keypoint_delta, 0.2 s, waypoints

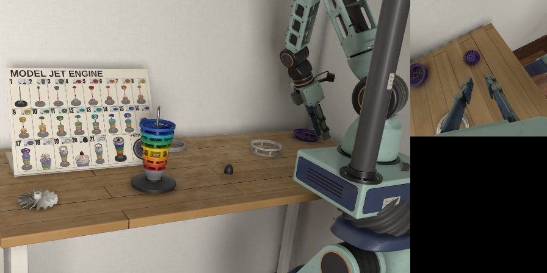R 422 420 1530, 48 87 14, 27 0 -96, 34. Base. Camera 1300, 3 30 95, 100 -10 0

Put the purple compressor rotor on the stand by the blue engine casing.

R556512534512499486497499483 B500500500
